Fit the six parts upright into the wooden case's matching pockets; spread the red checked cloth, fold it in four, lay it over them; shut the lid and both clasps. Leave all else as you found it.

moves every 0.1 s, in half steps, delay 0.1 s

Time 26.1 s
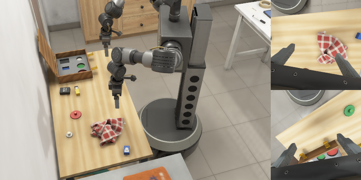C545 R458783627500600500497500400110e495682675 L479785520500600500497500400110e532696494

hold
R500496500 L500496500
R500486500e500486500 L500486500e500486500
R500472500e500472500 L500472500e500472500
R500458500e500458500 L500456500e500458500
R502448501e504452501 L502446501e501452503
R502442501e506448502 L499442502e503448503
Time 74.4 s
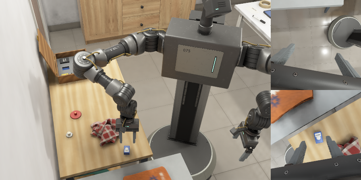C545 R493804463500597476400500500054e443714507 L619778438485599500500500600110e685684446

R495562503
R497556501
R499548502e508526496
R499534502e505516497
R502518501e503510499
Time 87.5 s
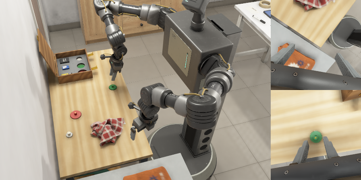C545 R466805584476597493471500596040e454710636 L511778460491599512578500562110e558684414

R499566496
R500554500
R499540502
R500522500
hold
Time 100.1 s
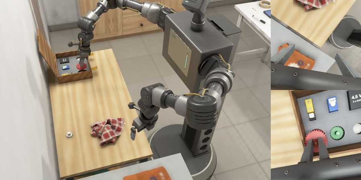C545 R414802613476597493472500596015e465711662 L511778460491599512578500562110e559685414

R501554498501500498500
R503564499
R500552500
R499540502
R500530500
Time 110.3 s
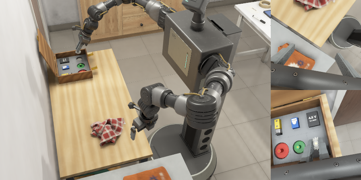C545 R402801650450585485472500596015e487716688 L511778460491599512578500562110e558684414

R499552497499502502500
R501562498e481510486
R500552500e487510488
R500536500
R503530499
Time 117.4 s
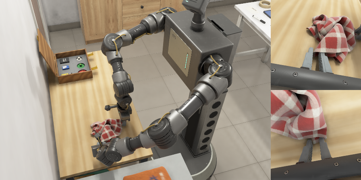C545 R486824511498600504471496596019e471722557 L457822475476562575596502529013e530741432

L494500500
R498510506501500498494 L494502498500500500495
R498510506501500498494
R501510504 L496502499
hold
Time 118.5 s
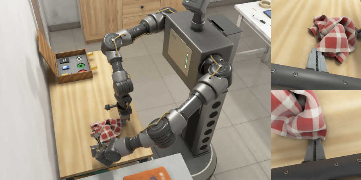C545 R485824512498600503471496596003e470722558 L456822474476562575596502529002e530741433

R499502504
hold
hold
R502502501
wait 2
R487466527498488499500 L510460516490500497500
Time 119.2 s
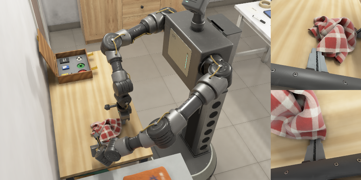C545 R485824512499600504471496596003e470722558 L455821474476562575596502529002e530741432

R474428555496476501500 L522420530479500493500
R465402571494468500500e451404581 L530390537471500491500
R468402574494466500500 L533392540472500489500
R466400573494466500500 L532390538474500490500
R465404569494468498500 L531394535474500490500
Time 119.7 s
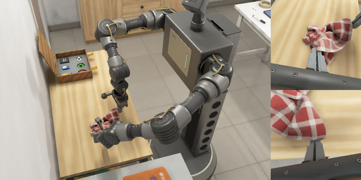C545 R480808524498600500453499588003e462706572 L460804481479574564596502529002e532721426

R465402569494468498500 L529394534474502490500
R465402571496466499500 L528394536472502489500
R466402573496466501500 L530392539472500489500
R466404573496466501500e503428610 L531390539472500489500
R467404571494468500500e512430613 L532392538472500489500
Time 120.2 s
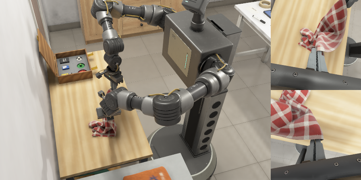C545 R471785541499600494431503572003e458687597 L467778489485588545596501529002e531696429

R465402569494466498500 L535394536470500488500
R467404571496466499500 L543398537470500488500e500390573
R471404571496466501500 L551400537470500488500
R481406572494464500500 L563410539477500486500
R493408569494464498500 L571420540488500486500
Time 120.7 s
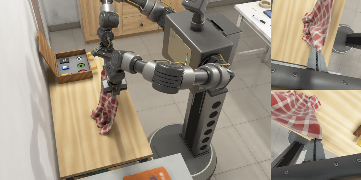C545 R463761559501599489413506549003e463672625 L477752498492597522596501529002e531670444

R512414569496468494500 L582436539499500485500
R530424564498478493500e544470579 L589448537505500485500
R555438558500488487500e541476568 L598464534507500483500
R578450550501496484500e537482560 L603472533509500484500
R597466546502500482500e531492554 L607478534509500484500
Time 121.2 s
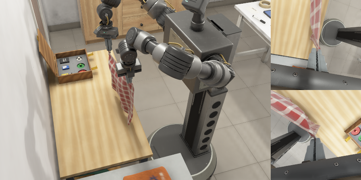C545 R468741575508599485405512527003e473665647 L497737507503598519595492529002e538659447

R603476539503502484500 L595484530509500486500
R604486535503502484500 L551516516
R595492530503500484500 L502546501503500499500
R561498520502500488500 L483544495
hold
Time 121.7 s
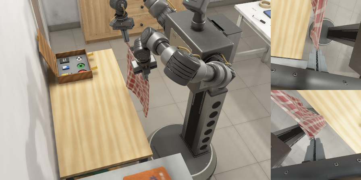C545 R492735584521597486407524527003e480665659 L514738512509597523594484529002e541661442

L496504499
hold
hold
hold
R473534491499500504500 L470532490499500504500
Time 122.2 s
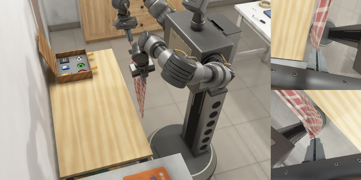C545 R496734585523596486407526527003e480666660 L512741511509597523594484529002e539662441

R445566482498500508500e469522473 L439564480495500509500e467528511
R425588478499500510500 L420584474494500511500e455540515
R417590476500500513500 L416584473494500513500e457542516
R417592476500500515500 L418586474493500515500
R420590474500500515500 L420584474491500514500
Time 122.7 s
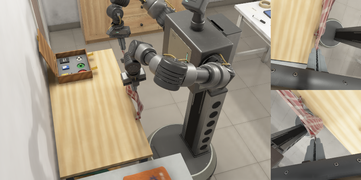C545 R483749581518597485406521527003e473671654 L499755507503598521595491529002e532669443

R420588474498502514500 L420584474491500514500
R417588476498502514500 L418584474493500515500
R416590475500500515500e464548461 L416586473493500515500
R417590476500500515500e468548456 L418584474493500515500
R418590474500500515500e469550459 L420582474494500513500
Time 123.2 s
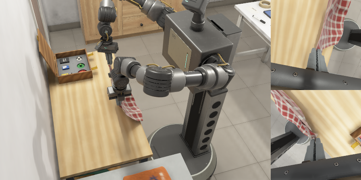C545 R463771575508599485404512527003e463683645 L479775502493599515596503529002e522683447

R419588476498500514500e473556460 L423580473494500513500
R423586478496500511500e476558463 L424578476496500513500
R425584478e479558468 L426578476498500512500
R428584477496502507500e481558467 L426578476499500510500
R428582477496500507500 L426576476499500510500
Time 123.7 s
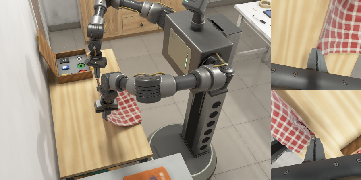C545 R444792570500599484404504526003e456696635 L460795496484598511595512529002e514698453

R428582477496500507500 L426576476498500512500
R427582479496500505500 L428574477498500512500
R430578477496500505500 L430570477499500510500
R430570477496500505500 L430562477501502511500
R435554479494500504500 L435548479501502511500
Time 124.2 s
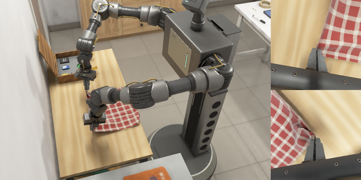C545 R427812564497598481403502526003e452711625 L442813490477597511594519529002e508715461

R440540483494500504500 L443536480501500509500
R450524486 L452522485
R457516488 L460514487
R464508488 L466508489
R470506490 L470506490499500502500
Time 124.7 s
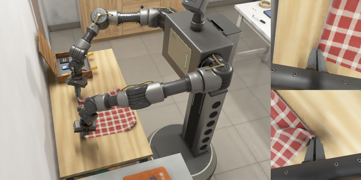C545 R413822560494597478403500526003e452720616 L429822486472595512593523528002e506728472

R479502493 L481504494e497526535
L492502498499500502500e500516515
Le502506501
hold
hold
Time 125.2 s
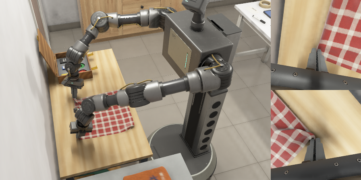C545 R409822559494597478403500526003e452722612 L425822485471595512593525528002e505733479

R500498500500500500525 L501502498500500500526
L501500498
hold
hold
hold
